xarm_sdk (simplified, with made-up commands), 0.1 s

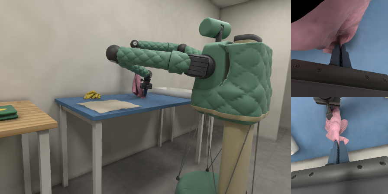R 863 59 1119, -9 0 -100, 0 100 0, 3. L 729 32 829, 20 -7 -98, -34 -94 0, 4. Base. Camera -431 1152 1040, 71 -69 -14, -69 -72 4
right.set_servo_cartesian([863.3, 58.6, 1118.8, 179.9, -5.1, 179.9])
right.set_gripper_position(26)
left.set_servo_cartesian([729.3, 31.9, 829.4, 179.9, -12.2, -19.6])
left.set_gripper_position(28)
base.move(0.0, 0.0, 0.0)

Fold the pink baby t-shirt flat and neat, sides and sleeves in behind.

right.set_servo_cartesian([862.2, 61.1, 1136.9, 179.8, -4.7, 179.9])
right.set_gripper_position(0)
left.set_servo_cartesian([723.2, 34.0, 848.8, 180.0, -12.2, -19.6])
left.set_gripper_position(14)
base.move(0.2, -0.1, 0.0)
